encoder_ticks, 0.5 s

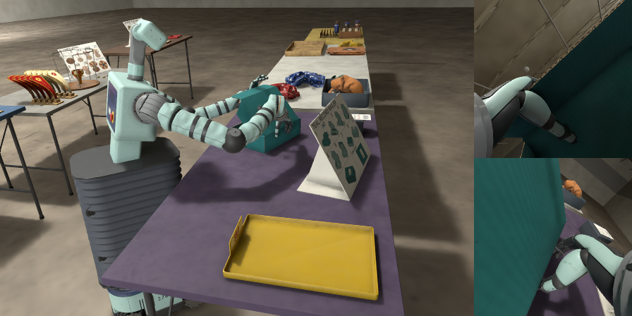R joints 61 52 -31 85 89 -76 38, 648 -214 60, -7 21 -97, 94 33 0, 57, tips 12 5 104, 17 74 105, 3 74 105. L joints 63 0 6 59 140 -67 -76, 652 -58 228, 28 -96 -5, -1 5 -100, 81, tips 13 11 103, 18 -89 104, 3 -89 105. Torso joints 154. Base. Camera -165 -1576 698, 36 83 -43, 90 -42 -6
2743,2643,1690,3010,3064,1182,2485,57,12,5,104,17,74,105,3,74,105,2770,2043,2120,2716,3641,1281,1187,81,13,11,103,18,-89,104,3,-89,105,154,0,0,2048

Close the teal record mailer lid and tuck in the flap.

2743,2642,1690,3010,3064,1182,2485,57,15,4,104,18,75,105,3,74,105,2804,2031,2107,2580,3711,1243,1086,81,13,12,103,18,-89,104,4,-89,105,154,0,0,2048
